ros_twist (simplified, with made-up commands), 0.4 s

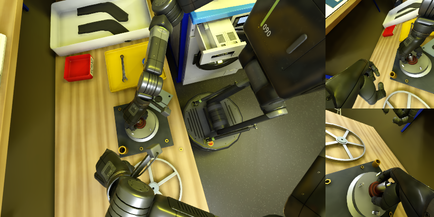R 513 47 76, 2 0 -100, 88 47 2, 43, tips 17 17 124, 23 75 126, 5 75 125, -10 43 56, -22 42 51. L 565 199 213, 0 0 -100, -70 72 0, 9, tips 17 -30 106, 18 -64 108, 6 -43 74, -10 -40 66, -21 -39 60. Base. Camera 412 222 710, -2 -31 -95, -97 23 -6

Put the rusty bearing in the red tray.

right_twist: {linear: {x: -0.003, y: -0.001, z: -0.012}, angular: {x: -0.01, y: 0.01, z: 0.03}}
right_gripper: {position: 0.028}
right_thumb: {thumb_x: 0.000, thumb_y: 0.000, thumb_z: 0.000}
right_index: {index_x: 0.000, index_y: 0.000, index_z: 0.000}
right_middle: {middle_x: 0.000, middle_y: 0.000, middle_z: 0.000}
right_ring: {ring_x: 0.000, ring_y: 0.000, ring_z: 0.000}
right_little: {little_x: 0.000, little_y: 0.000, little_z: 0.000}
left_twist: {linear: {x: 0.000, y: 0.000, z: 0.000}, angular: {x: 0.00, y: 0.00, z: 0.00}}
left_gripper: {position: 0.009}
left_thumb: {thumb_x: 0.000, thumb_y: 0.000, thumb_z: 0.000}
left_index: {index_x: 0.000, index_y: 0.000, index_z: 0.000}
left_middle: {middle_x: 0.000, middle_y: 0.000, middle_z: 0.000}
left_ring: {ring_x: 0.000, ring_y: 0.000, ring_z: 0.000}
left_little: {little_x: 0.000, little_y: 0.000, little_z: 0.000}
cmd_vel: {linear: {x: 0.000, y: 0.000}, angular: {z: 0.000}}
